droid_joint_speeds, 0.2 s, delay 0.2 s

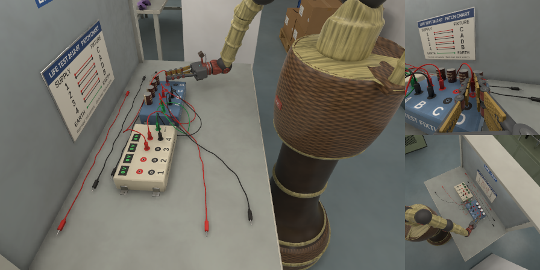R joints 54 59 71 30 112 78 18, 607 -371 102, 98 19 -7, 19 -98 0, 11. Torso joints 410. Base. Camera 550 733 730, -7 -73 -68, -100 9 0

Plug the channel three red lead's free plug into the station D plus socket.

[-0.01, 0.09, -0.04, -0.04, 0.01, -0.01, 0.00, 1.00, 0.000, 0.000, 0.000, 0.00]
